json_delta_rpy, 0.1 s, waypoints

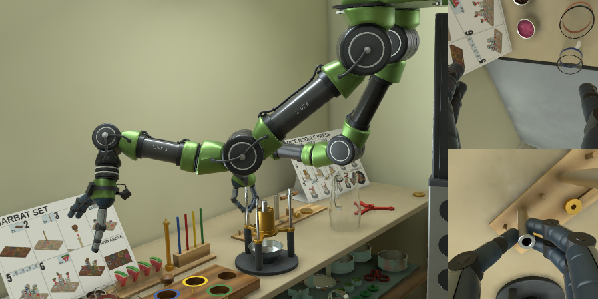R 631 -277 103, -3 -3 -100, -80 -60 4, 6, tips 0 -12 145, 12 11 146, -12 11 147. L 728 505 276, 47 14 -87, -80 49 -35, 126, tips 0 75 145, 12 -74 147, -12 -74 147. Base. Camera -213 1584 744, 44 -88 -20, -90 -43 -5

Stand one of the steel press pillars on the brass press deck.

{"right": {"position": {"x": 0.0, "y": 0.0, "z": 39.9}, "rotation": {"roll": 0.0, "pitch": 0.1, "yaw": 0.1}, "grip": 0.00, "thumb": {"thumb_x": 0.0, "thumb_y": 10.7, "thumb_z": -4.6}, "index": {"index_x": 0.0, "index_y": -7.9, "index_z": -2.9}, "middle": {"middle_x": 0.0, "middle_y": -8.8, "middle_z": -3.7}}, "left": {"position": {"x": 0.2, "y": 0.0, "z": 0.1}}, "base": {"forward": 0.2, "left": 0.4, "turn_left": 0.0}}
